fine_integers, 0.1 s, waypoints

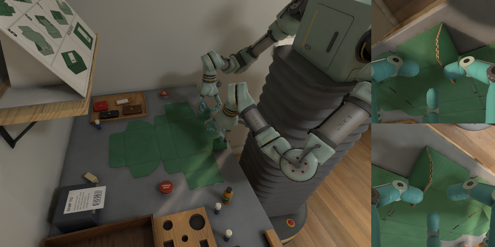R 424 -147 70, 5 20 -98, -15 97 19, 36, tips 0 -23 129, 24 14 132, -24 14 132. L 404 21 72, 11 -18 -98, -11 98 -19, 37, tips 0 24 130, 24 -14 133, -24 -14 133. Base. Camera 646 611 696, -12 -73 -67, -99 14 2
42442,-14696,7023,-2149,30500,3020,3632,0,-2268,12945,2418,1388,13242,-2409,1409,13239,40365,2073,7168,-1826,30252,-2847,3733,0,2359,13046,2446,-1401,13255,-2447,-1405,13256,0,0,0

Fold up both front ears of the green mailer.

42053,-11253,5875,-2417,30483,3182,3913,0,-2668,13345,2478,1358,13235,-2388,1452,13234,40786,-1353,6026,-1933,30229,-2786,3907,0,2659,13246,2431,-1360,13308,-2432,-1364,13309,-5,-28,-4
